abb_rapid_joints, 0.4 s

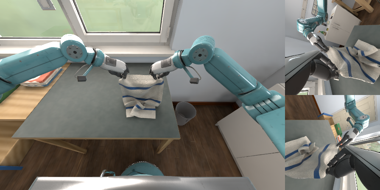R joints 71 35 -51 109 72 -68 -37, 541 -71 973, 45 6 -89, 0 100 7, 1, tips 15 35 125, 21 50 125, 4 52 127. L joints 91 47 -77 107 89 -50 -42, 546 101 975, 45 -7 -89, 3 100 -7, 0, tips 17 -40 125, 22 -55 127, 4 -47 125. Torso joints 246. Base. Head 0 52. Camera 168 0 1294, 62 0 -78, 0 -100 0
T_ROB_R: MoveAbsJ [71.1,35.2,-51.2,108.6,72.1,-68.0,-37.3], vmax, fine, tool0;
T_ROB_R: g_MoveTo 0.8;
T_ROB_R: Set_thumb [15.2,35.3,125.1];
T_ROB_R: Set_index [21.2,50.2,125.5];
T_ROB_R: Set_middle [4.4,52.1,127.0];
T_ROB_L: MoveAbsJ [91.2,47.0,-77.3,107.1,89.0,-49.8,-41.6], vmax, fine, tool0;
T_ROB_L: g_MoveTo 0.0;
T_ROB_L: Set_thumb [16.9,-40.0,125.3];
T_ROB_L: Set_index [22.5,-54.6,126.6];
T_ROB_L: Set_middle [3.8,-47.4,124.7];
Set_torso [246.1];
Set_base [0.0,0.0,0.0];
Set_head [0.0,51.6];

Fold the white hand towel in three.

T_ROB_R: MoveAbsJ [76.7,39.6,-46.1,125.3,71.8,-73.8,-25.9], vmax, fine, tool0;
T_ROB_R: g_MoveTo 0.0;
T_ROB_R: Set_thumb [21.3,81.9,98.5];
T_ROB_R: Set_index [17.3,20.6,108.0];
T_ROB_R: Set_middle [5.3,32.9,115.5];
T_ROB_L: MoveAbsJ [97.8,54.7,-71.4,124.1,85.8,-53.3,-30.2], vmax, fine, tool0;
T_ROB_L: Set_thumb [21.6,-85.6,97.7];
T_ROB_L: Set_index [17.5,-22.8,108.3];
T_ROB_L: Set_middle [5.5,-34.0,116.0];
Set_base [0.0,0.2,0.0];
Set_head [0.2,51.6];
